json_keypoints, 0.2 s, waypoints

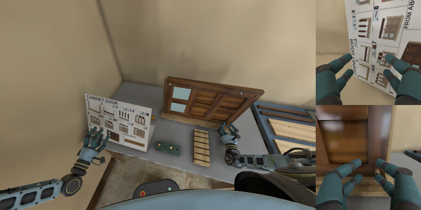R 401 -527 823, 93 -37 -1, -37 -93 0, 26, tips 19 -21 131, 19 21 131, -19 21 131, -19 -21 131. L 412 246 936, 92 -38 0, 0 0 -100, 66, tips 18 41 131, 19 -41 131, -19 -41 131, -19 41 131. Base. Camera 129 -13 1463, 63 -10 -77, -16 -99 0
{"right": {"points": [289.3, -482.7, 824.3, 409.3, -505.8, 823.1, 392.1, -548.7, 823.0], "thumb": [18.7, -21.3, 131.2], "index": [18.6, 21.2, 131.3], "middle": [-18.6, 21.0, 131.2], "ring": [-18.6, -21.1, 131.2]}, "left": {"points": [301.5, 292.5, 935.8, 412.4, 246.3, 893.2, 412.2, 246.5, 979.3], "thumb": [18.2, 41.3, 131.0], "index": [18.6, -40.9, 131.1], "middle": [-18.6, -40.9, 130.7], "ring": [-18.6, 41.3, 131.2]}, "base": [0.0, 0.0, 0.000]}

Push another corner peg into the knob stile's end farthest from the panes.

{"right": {"points": [280.9, -478.9, 827.8, 400.9, -501.9, 826.7, 383.9, -544.7, 826.6], "thumb": [18.7, -21.6, 131.3], "index": [18.6, 21.0, 131.3], "middle": [-18.6, 21.3, 130.8], "ring": [-18.6, -21.5, 131.3]}, "left": {"points": [300.6, 292.6, 936.1, 411.6, 246.5, 893.7, 411.3, 246.6, 979.5], "thumb": [18.2, 41.1, 131.0], "index": [18.6, -40.9, 131.2], "middle": [-18.6, -41.9, 130.7], "ring": [-18.6, 41.2, 131.3]}, "base": [-0.1, -0.1, 0.000]}
